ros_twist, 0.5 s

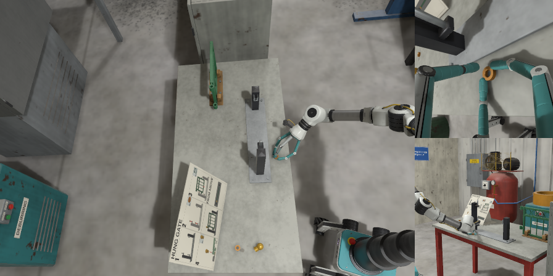R 599 -299 17, 46 65 -60, -35 -49 -80, 23, tips 0 -15 199, 17 9 199, -17 9 199. Base. Camera 579 310 1554, 23 -36 -90, -95 -30 -13

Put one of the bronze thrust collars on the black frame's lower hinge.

twist: {linear: {x: 0.033, y: -0.024, z: 0.168}, angular: {x: 0.14, y: -0.11, z: 0.09}}
gripper: {position: 0.022}
thumb: {thumb_x: 0.000, thumb_y: -0.015, thumb_z: 0.006}
index: {index_x: 0.011, index_y: 0.008, index_z: 0.007}
middle: {middle_x: -0.013, middle_y: 0.008, middle_z: 0.007}
cmd_vel: {linear: {x: 0.000, y: 0.000}, angular: {z: 0.000}}
